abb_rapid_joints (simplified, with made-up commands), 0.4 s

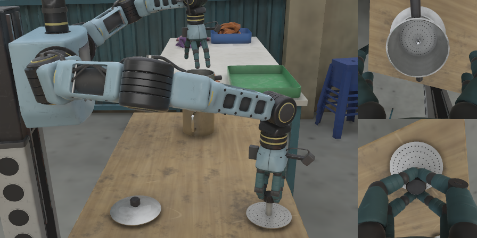R joints 101 47 -120 74 -76 71 -37, 555 -335 61, 0 0 -100, -51 -86 0, 0, tips 20 -5 127, 19 6 128, -19 5 128, -19 -7 128. L joints 120 51 -104 98 -72 97 -38, 475 236 269, 2 2 -100, 11 -99 -2, 112, tips 19 79 123, 19 -79 124, -19 -78 124, -19 78 124. Torso joints 621. Base. Camera 263 -1077 557, 10 93 -36, 99 -12 -3
T_ROB_R: MoveAbsJ [101.0,46.9,-120.3,73.7,-76.1,71.2,-36.7], v10, fine, tool0;
T_ROB_R: g_MoveTo 0.0;
T_ROB_R: Set_thumb [20.1,-5.2,127.3];
T_ROB_R: Set_index [18.6,6.1,128.0];
T_ROB_R: Set_middle [-18.6,4.7,127.5];
T_ROB_R: Set_ring [-18.6,-7.1,128.3];
T_ROB_L: MoveAbsJ [120.2,50.8,-103.6,98.2,-71.6,97.4,-37.6], v10, fine, tool0;
T_ROB_L: g_MoveTo 111.7;
T_ROB_L: Set_thumb [19.0,78.7,123.5];
T_ROB_L: Set_index [18.6,-78.6,123.7];
T_ROB_L: Set_middle [-18.6,-77.9,124.2];
T_ROB_L: Set_ring [-18.6,78.3,123.7];
Set_torso [621.4];
Set_base [0.0,0.0,0.0];

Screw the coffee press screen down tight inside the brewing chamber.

T_ROB_R: MoveAbsJ [103.8,47.7,-119.3,74.6,-75.8,74.5,-36.7], v60, fine, tool0;
T_ROB_R: Set_thumb [18.9,4.6,122.9];
T_ROB_R: Set_index [18.6,-12.8,118.2];
T_ROB_R: Set_middle [-18.6,-12.4,118.1];
T_ROB_R: Set_ring [-18.6,12.4,117.8];
T_ROB_L: MoveAbsJ [120.3,50.7,-103.6,98.1,-71.6,97.5,-37.7], v10, fine, tool0;
T_ROB_L: Set_thumb [19.0,79.0,123.5];
T_ROB_L: Set_index [18.6,-79.2,123.2];
T_ROB_L: Set_middle [-18.6,-78.2,124.0];
T_ROB_L: Set_ring [-18.6,78.4,123.3];
